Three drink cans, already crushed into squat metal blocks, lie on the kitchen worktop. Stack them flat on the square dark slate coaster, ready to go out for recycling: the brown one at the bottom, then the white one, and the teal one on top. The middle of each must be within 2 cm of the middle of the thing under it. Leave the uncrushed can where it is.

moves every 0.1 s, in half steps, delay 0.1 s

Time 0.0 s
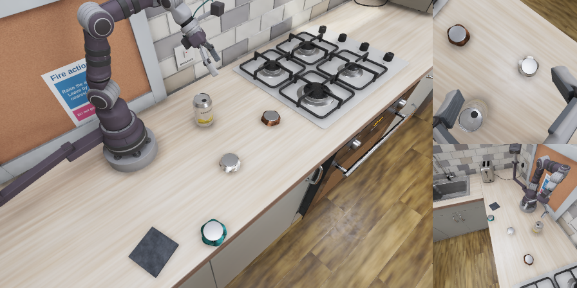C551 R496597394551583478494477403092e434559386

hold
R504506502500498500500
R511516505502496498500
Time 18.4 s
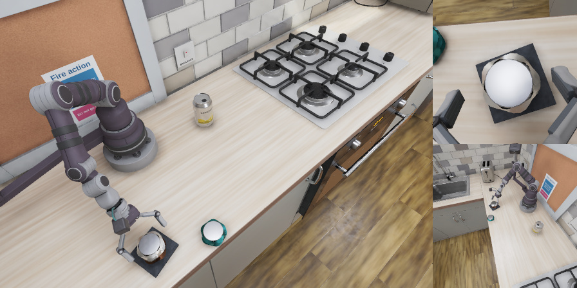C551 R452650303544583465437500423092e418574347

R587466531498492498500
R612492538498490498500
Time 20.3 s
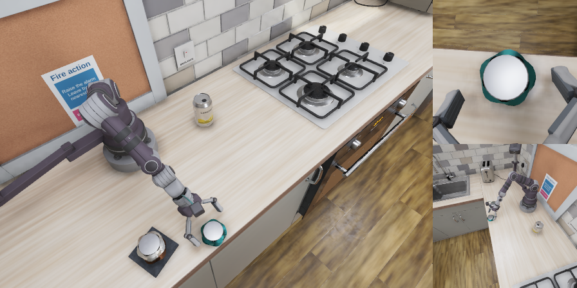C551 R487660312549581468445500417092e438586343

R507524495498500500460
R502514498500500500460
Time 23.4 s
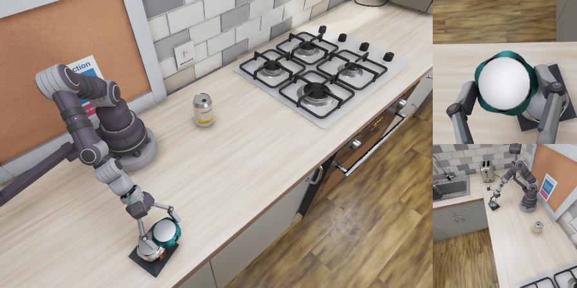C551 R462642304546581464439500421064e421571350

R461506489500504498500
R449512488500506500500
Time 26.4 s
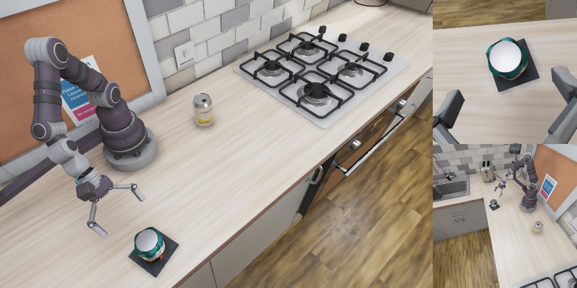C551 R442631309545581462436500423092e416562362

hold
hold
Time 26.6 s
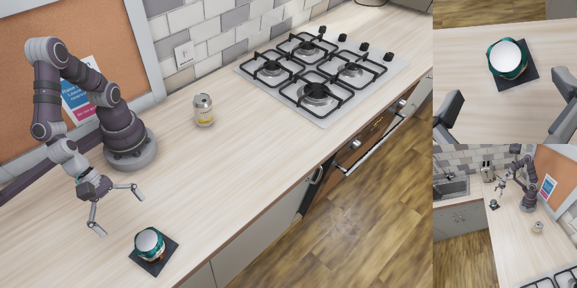C551 R442631308545581462436500423092e416562362

hold
hold
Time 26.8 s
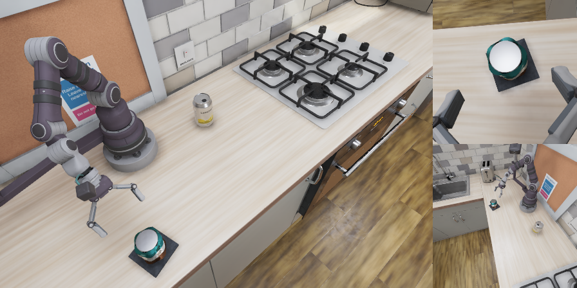C551 R442631308545581462436500423092e416562362

hold
hold
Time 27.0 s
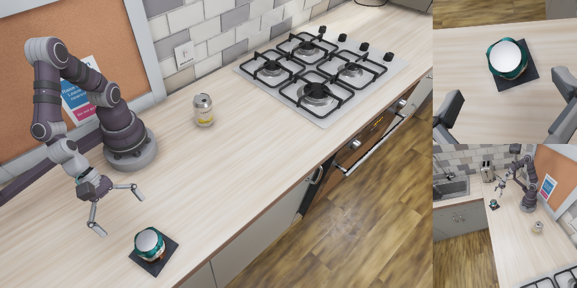C551 R442631308545581462436500423092e416562362

done
